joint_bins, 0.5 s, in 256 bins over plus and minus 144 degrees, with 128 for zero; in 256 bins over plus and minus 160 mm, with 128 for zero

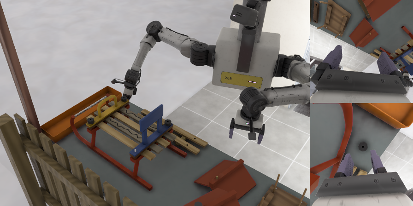R joints 87 128 -121 118 -123 56 -101, 118 -655 102, 7 -27 -96, -97 -25 0, 47. L joints 110 16 -95 71 108 -97 55, 599 63 436, 0 0 -100, 0 -100 0, 94. Torso joints 344. Base. Camera 1547 32 1298, -74 -26 -62, -32 95 -2

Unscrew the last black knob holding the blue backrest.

126 128 145 138 137 145 137 120 128 128 128 128 128 128 128 255 127 128 128 128
